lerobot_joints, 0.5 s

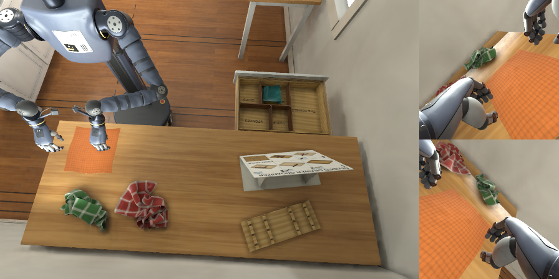R joints 82 47 -99 115 42 -63 74, 537 -149 235, 2 1 -100, 99 14 2, 28, tips 14 25 125, 21 68 126, 4 68 126, -12 68 121, -27 70 110. L joints 43 27 -51 111 27 -85 43, 533 72 232, 1 0 -100, -97 26 -1, 28, tips 15 -25 124, 21 -68 125, 4 -69 125, -13 -69 122, -28 -70 109. Torso joints 744. Base. Camera 839 608 1202, -30 2 -95, 2 100 1
{"right_j1.pos": 82.0, "right_j2.pos": 47.4, "right_j3.pos": -99.4, "right_j4.pos": 114.6, "right_j5.pos": 41.6, "right_j6.pos": -63.1, "right_j7.pos": 73.8, "right_grip.pos": 29, "right_thumb_x.pos": 14.4, "right_thumb_y.pos": 25.0, "right_thumb_z.pos": 124.7, "right_index_x.pos": 21.0, "right_index_y.pos": 68.3, "right_index_z.pos": 125.5, "right_middle_x.pos": 4.1, "right_middle_y.pos": 67.9, "right_middle_z.pos": 125.7, "right_ring_x.pos": -12.3, "right_ring_y.pos": 68.4, "right_ring_z.pos": 121.2, "right_little_x.pos": -27.1, "right_little_y.pos": 70.4, "right_little_z.pos": 109.6, "left_j1.pos": 42.6, "left_j2.pos": 27.5, "left_j3.pos": -51.4, "left_j4.pos": 111.4, "left_j5.pos": 26.8, "left_j6.pos": -85.2, "left_j7.pos": 42.5, "left_grip.pos": 29, "left_thumb_x.pos": 15.1, "left_thumb_y.pos": -25.2, "left_thumb_z.pos": 124.0, "left_index_x.pos": 21.0, "left_index_y.pos": -68.4, "left_index_z.pos": 124.9, "left_middle_x.pos": 3.9, "left_middle_y.pos": -68.5, "left_middle_z.pos": 125.4, "left_ring_x.pos": -12.7, "left_ring_y.pos": -68.8, "left_ring_z.pos": 121.8, "left_little_x.pos": -27.7, "left_little_y.pos": -70.4, "left_little_z.pos": 109.5, "t1.pos": 744.2, "forward.pos": 0.0, "left.pos": 0.0, "turn_left.pos": 0.0}

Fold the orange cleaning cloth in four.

{"right_j1.pos": 79.2, "right_j2.pos": 45.6, "right_j3.pos": -99.1, "right_j4.pos": 114.3, "right_j5.pos": 37.1, "right_j6.pos": -68.2, "right_j7.pos": 81.7, "right_grip.pos": 29, "right_thumb_x.pos": 14.6, "right_thumb_y.pos": 24.9, "right_thumb_z.pos": 124.7, "right_index_x.pos": 21.0, "right_index_y.pos": 68.4, "right_index_z.pos": 125.5, "right_middle_x.pos": 4.1, "right_middle_y.pos": 67.9, "right_middle_z.pos": 125.7, "right_ring_x.pos": -12.2, "right_ring_y.pos": 68.4, "right_ring_z.pos": 121.2, "right_little_x.pos": -27.2, "right_little_y.pos": 70.6, "right_little_z.pos": 109.6, "left_j1.pos": 41.8, "left_j2.pos": 25.3, "left_j3.pos": -52.0, "left_j4.pos": 108.0, "left_j5.pos": 22.4, "left_j6.pos": -85.5, "left_j7.pos": 46.4, "left_grip.pos": 30, "left_thumb_x.pos": 15.2, "left_thumb_y.pos": -25.0, "left_thumb_z.pos": 124.1, "left_index_x.pos": 21.0, "left_index_y.pos": -68.5, "left_index_z.pos": 124.9, "left_middle_x.pos": 3.9, "left_middle_y.pos": -68.6, "left_middle_z.pos": 125.4, "left_ring_x.pos": -12.6, "left_ring_y.pos": -68.9, "left_ring_z.pos": 121.7, "left_little_x.pos": -27.8, "left_little_y.pos": -70.5, "left_little_z.pos": 109.5, "t1.pos": 744.3, "forward.pos": 0.0, "left.pos": 0.0, "turn_left.pos": 0.0}
